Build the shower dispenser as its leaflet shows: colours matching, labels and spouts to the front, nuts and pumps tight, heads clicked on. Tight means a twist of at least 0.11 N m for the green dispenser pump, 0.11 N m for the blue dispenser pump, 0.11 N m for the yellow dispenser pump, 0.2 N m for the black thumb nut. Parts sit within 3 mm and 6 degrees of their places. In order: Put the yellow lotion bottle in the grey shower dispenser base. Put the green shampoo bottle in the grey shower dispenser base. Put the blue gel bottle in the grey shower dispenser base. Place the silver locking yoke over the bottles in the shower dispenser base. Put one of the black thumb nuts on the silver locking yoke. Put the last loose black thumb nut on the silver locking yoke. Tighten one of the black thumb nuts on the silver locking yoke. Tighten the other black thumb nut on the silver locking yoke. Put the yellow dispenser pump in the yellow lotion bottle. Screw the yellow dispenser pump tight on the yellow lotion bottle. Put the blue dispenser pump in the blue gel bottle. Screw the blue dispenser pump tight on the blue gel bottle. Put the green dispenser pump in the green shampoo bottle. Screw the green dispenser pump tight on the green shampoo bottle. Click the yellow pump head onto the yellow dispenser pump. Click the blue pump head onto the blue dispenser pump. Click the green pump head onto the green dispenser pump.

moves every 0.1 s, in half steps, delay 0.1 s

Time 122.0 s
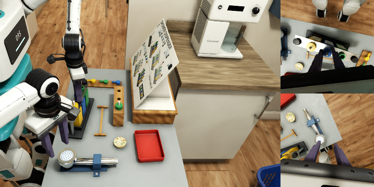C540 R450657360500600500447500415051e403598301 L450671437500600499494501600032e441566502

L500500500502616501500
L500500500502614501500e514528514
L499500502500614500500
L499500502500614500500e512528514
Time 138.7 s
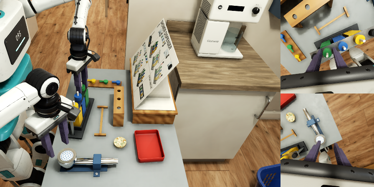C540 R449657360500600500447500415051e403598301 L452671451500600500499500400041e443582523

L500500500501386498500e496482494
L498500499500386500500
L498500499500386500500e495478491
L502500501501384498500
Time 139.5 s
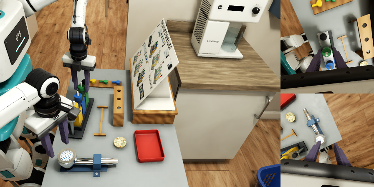C540 R449657360500600500447500415051e403598301 L452671452500600500598500519041e441573519

L500500500501384498500e493474486
L499500502500384500500
L500500500500386500500e490472483
L500500500500386500500
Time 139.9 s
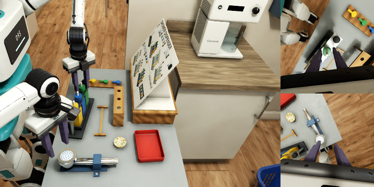C540 R450657361500600500447500415051e403598301 L452671452500600500547499588041e439567516

L500500500500386500500e485468479
L500500500500386500500
L500498500500384500500
L499500502500384500500e482466471
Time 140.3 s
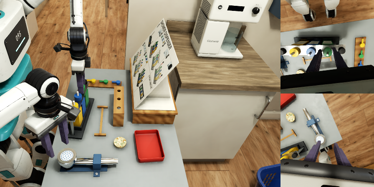C540 R449657360500600500447500415051e403598301 L452671452500600500472500596041e436561511

L500500500500386500500
L500500500501386498500
L500500500501386498500e477466462
L498500499500386500500
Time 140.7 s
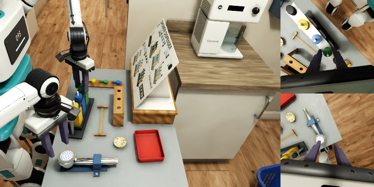C540 R450657360500600500447500415051e403598301 L452671452500600501408500539041e431553503

L500500500500394500484e474472459
L500500500500434500500
hold
L499500502500498500500
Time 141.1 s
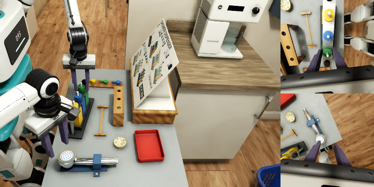C540 R449657360500600500447500415051e403598301 L451671452500600501401500488032e428549497

hold
L500500500
hold
L500500500500500500490
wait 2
L500500500500550500500
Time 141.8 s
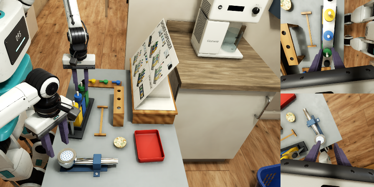C540 R450657360500600500447500415051e403598301 L451671452500600500401500488032e427549497

L500500500500600500500
L499500502499614502500e526532541
L502500501499614502500
L502500501500614500500
